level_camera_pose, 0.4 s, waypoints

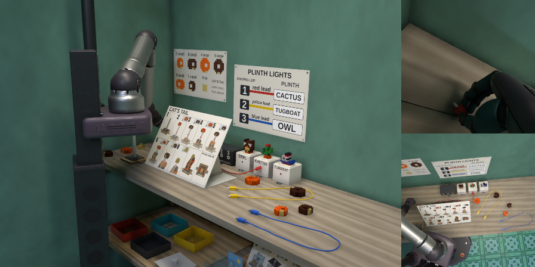R -179 571 2081, -3 100 4, 88 0 48, 6, tips 15 36 124, 22 59 125, 5 55 125, -10 43 56, -22 42 51. Base. Camera 602, 0 24 97, 100 0 0
R455643770497600504588500548006t500500500i500500500m500500500r500500500l500500500 B500500500

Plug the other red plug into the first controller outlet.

R455646770497600505588500547000t501521492i498486494m500489494r500499500l501500500 B500500501
